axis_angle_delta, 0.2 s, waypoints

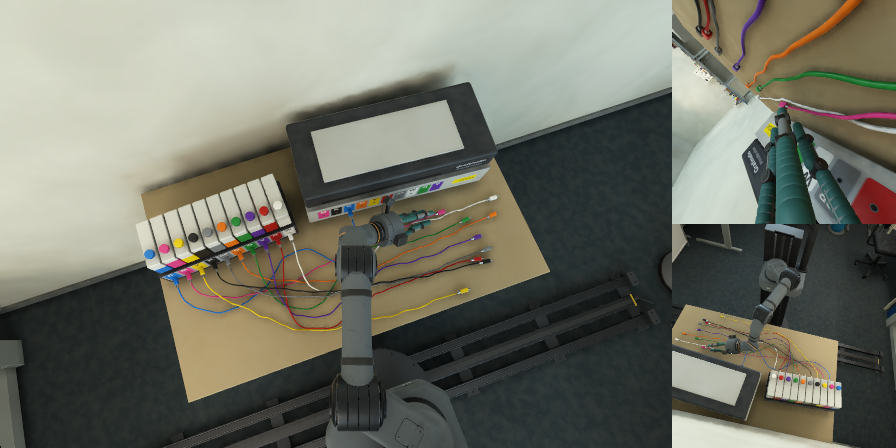R 581 -294 45, 8 -90 -43, -5 43 -90, 27. Base. Camera 315 97 1303, 26 -8 -96, -32 -95 -1

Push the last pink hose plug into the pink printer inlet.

position: 0.0 0.0 0.0; rotation: 0.18 -0.44 0.88 0.3
base: 0.0 0.0 0.0
